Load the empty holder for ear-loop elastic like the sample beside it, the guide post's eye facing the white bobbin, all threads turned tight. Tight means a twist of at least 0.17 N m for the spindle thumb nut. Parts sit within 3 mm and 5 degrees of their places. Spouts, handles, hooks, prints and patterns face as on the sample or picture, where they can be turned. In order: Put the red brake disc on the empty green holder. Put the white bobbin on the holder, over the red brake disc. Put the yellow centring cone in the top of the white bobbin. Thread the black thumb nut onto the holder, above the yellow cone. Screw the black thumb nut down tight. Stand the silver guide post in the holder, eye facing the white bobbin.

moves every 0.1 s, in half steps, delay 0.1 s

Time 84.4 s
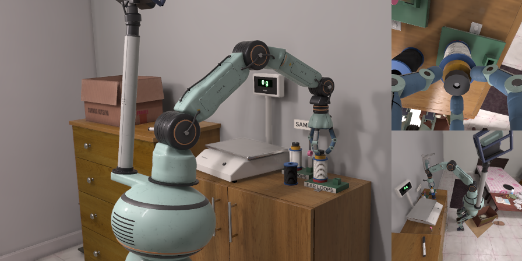C511 R617614712500600500553500415040t500472646i524514647m475515647e546518675

R500500500503380500500
R500500500500380500500
R500500500500380500500
R500500500502382501500
R500500500502380501500
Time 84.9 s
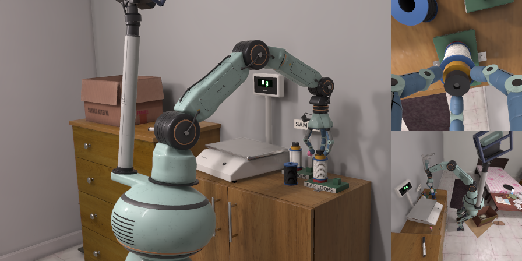C511 R617614712500600500599500512041t500472646i524514647m475515647e545518675

R500500500500380500500
R500500500500380500500
R500500500500380500500
R500500500502382501500
R500500500502380501500
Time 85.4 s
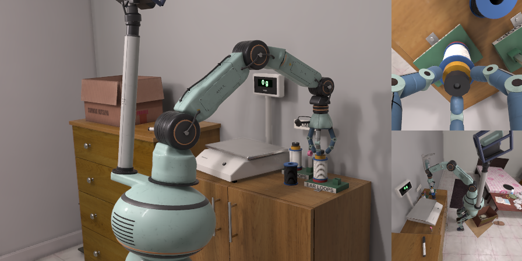C511 R617614712500600500533500595041t500472646i524514647m475515647e545518675

R500500500500380500500
R500500500500380500500
R500500500502380501500
R500500500502378501500
R500500500501380498500
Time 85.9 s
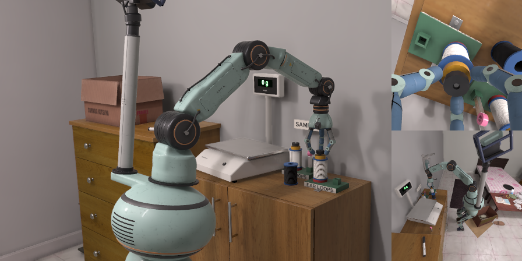C511 R617614712499600500428500570041t500472646i524514647m475515647e546518675

R500500500501382498500t500504501i496497500m505497500
R500498500502382501500
R500500500502402501500t500505500i496497500m505497500
R500500500500448500500t500506500i495498500m505497500
R500500500t500506500i495498500m505497500
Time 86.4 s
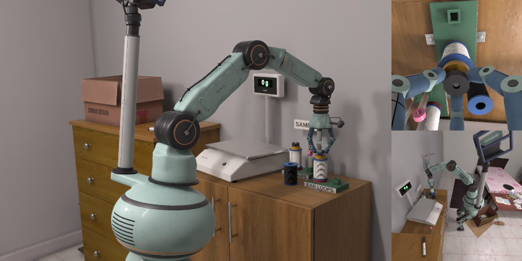C511 R617614712500600500402500479031t500476647i520511647m480512647e546518675

R500500500500498500500t500501500i498499500m501500500
Rt500506497i493495496m508495496
Rt500512494i486491492m516491491
R500500500500524500500t500517492i481489489m521488488
R500500500500570500500
R500500500498606499500
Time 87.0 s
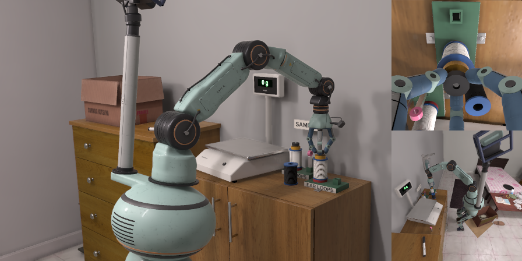C511 R617614712500600500400500491026t500479647i518510646m482511647e546518675

R500498500498618499500t500515493
R500498500500618500500
R500500500500620500500
R500500500497620500500
R500498500497618500500
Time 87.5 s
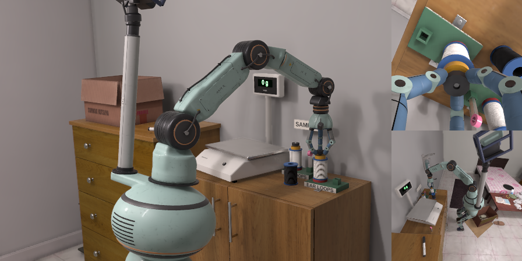C511 R617614712500600500438500578026t500479646i518510646m482511647e545518675

R500498500500620500500
R500498500500620500500
R500498500498620499500
R500500500498618499500
R498500499500620500500
